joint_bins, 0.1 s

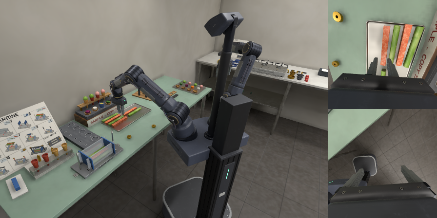R joints 7 5 -11 88 -18 81 -16, 387 -406 315, 0 0 -100, 0 -100 0, 110. L joints 30 42 9 73 -26 66 108, 504 428 89, -10 -6 -99, 87 49 -12, 26. Torso joints 581. Base. Camera -797 742 888, 77 -40 -50, -44 -90 3

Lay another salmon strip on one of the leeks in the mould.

128 128 128 128 128 128 128 255 129 137 128 114 131 143 122 61 128 128 128 128
